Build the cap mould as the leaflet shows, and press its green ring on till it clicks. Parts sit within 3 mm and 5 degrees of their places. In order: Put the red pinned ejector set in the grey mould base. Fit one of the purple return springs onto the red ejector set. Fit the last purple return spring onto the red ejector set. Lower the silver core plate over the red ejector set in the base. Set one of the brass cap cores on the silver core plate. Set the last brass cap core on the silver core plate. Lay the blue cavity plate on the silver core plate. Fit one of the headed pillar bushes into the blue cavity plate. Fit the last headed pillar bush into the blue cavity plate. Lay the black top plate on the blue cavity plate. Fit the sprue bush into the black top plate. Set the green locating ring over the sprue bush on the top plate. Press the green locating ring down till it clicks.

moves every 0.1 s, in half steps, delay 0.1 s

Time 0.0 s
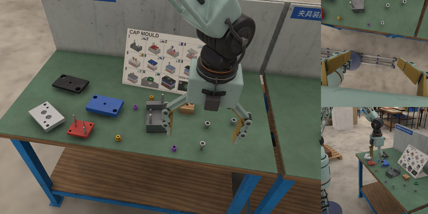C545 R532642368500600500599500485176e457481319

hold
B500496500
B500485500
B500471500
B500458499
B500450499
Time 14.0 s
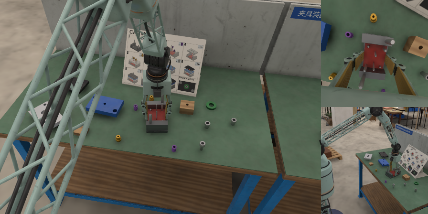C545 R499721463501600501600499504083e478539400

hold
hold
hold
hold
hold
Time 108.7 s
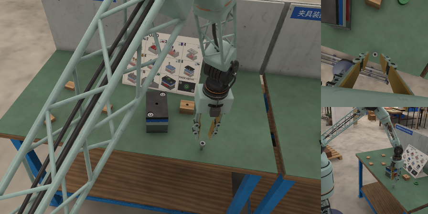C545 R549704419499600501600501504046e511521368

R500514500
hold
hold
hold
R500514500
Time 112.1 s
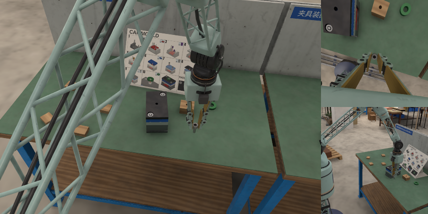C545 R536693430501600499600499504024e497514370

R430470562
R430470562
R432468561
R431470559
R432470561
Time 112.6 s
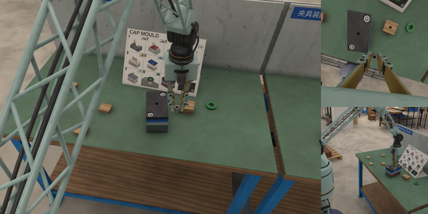C545 R516684447501600499600499504024e483512376

R434474560
R435480557
R444498550
R455514540
R472526525502500504500
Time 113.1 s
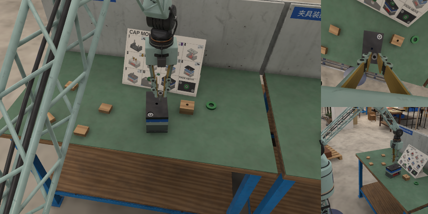C545 R500682461501600499600499504024e472514382

R487528511
R497524504
R500514500
hold
R500502500
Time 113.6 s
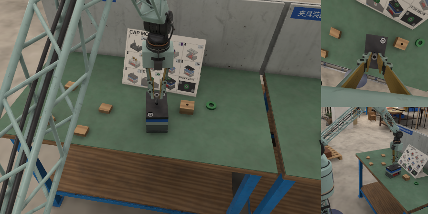C545 R498687463500600500600500504024e473517385

hold
R500500500
hold
hold
hold
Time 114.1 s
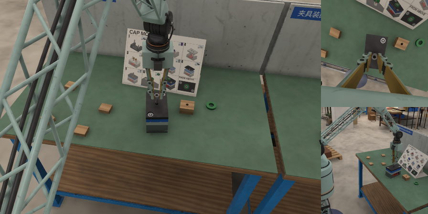C545 R498687463500600499600500504024e473517385

R500502500
R501506502
R501508502
R500510500
R499510498
R500512500
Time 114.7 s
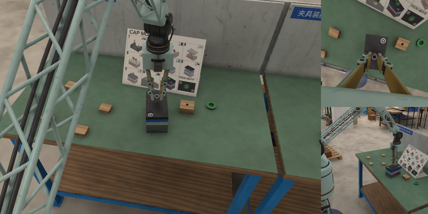C545 R498689463500600499600500504024e473519386

R500510500
R500510500
R500510500
R500510500
R500510500
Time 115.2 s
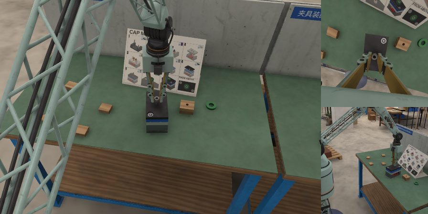C545 R498692463500600499600500504024e474521388

R500510500
R500512500
R500512500
R500510500
R500510500
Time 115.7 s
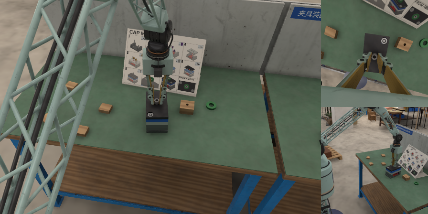C545 R498695463500600499600500504024e474522389

R500508500
R500506500
hold
hold
R500500500500500500511
hold
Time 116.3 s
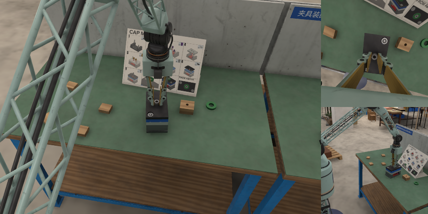C545 R498697463500600499600500504024e474523390

hold
hold
hold
hold
R500486500
R503470501
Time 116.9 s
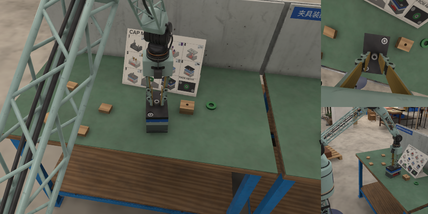C545 R498697463500600499600500504036e474522389

R518456505
R538458513
R564480522
R586506529500500500538
R595528533
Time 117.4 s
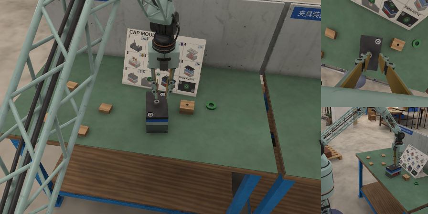C545 R509688466500600500600500504036e481523388

R594532531
R594532531
R594532531
R594532531
R592532532
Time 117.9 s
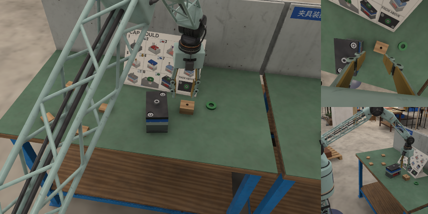C545 R534696475498600498600502504074e496540393

R594534531
R594536531
R589538531
R581540529
R570544523
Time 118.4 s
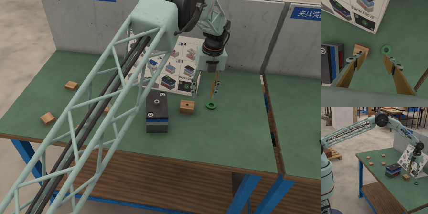C545 R559705484498600498600502504074e511562398

R552548519
R533544513
R519540506
R507526501
R501516502
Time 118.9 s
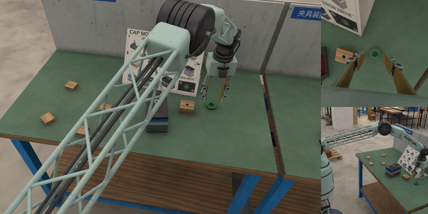C545 R569716487499600499600501504074e516575400

R500506500
hold
hold
hold
hold
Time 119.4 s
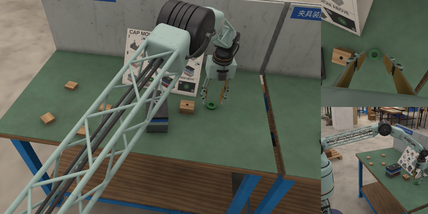C545 R570717487500600500600500504074e516574400

hold
R499510503
R499522503502500499500
R499530503
R500526500
R500520500
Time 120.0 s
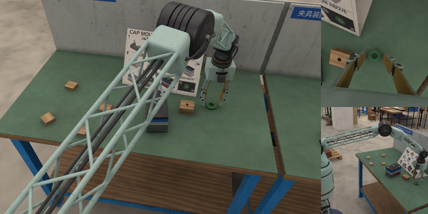C545 R569722487500600500600500504074e516577401

R500512500
hold
R500500500
R500500500500500500460
R500500500500500500460
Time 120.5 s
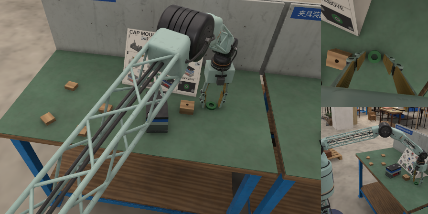C545 R569724487500600500600500504073e516578401

R500500500500500500460
R500498500500500500460
R500500500500500500490
R500500500500500500490
R500500500500500500490
hold
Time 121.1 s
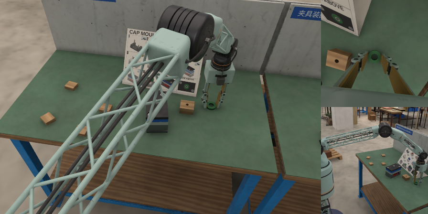C545 R569724487500600500600500504052e516578401

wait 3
R500484500
R497468499
R487446496
R473438491
R451434482
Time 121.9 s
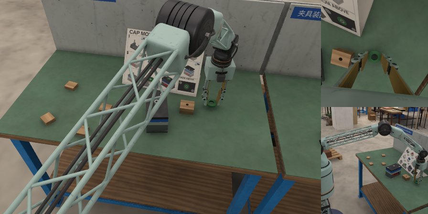C545 R567716487501600501600499504052e513568399

R429440475
R415452473
R410458471
R409464469
R408466468
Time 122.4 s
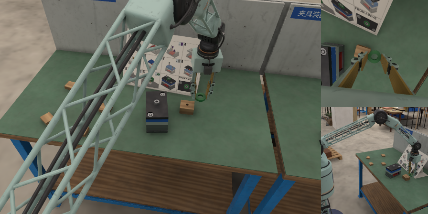C545 R547702480502600502600498504052e500544394

R408466468
R407466470496500504500
R407466470
R409468469
R411468469
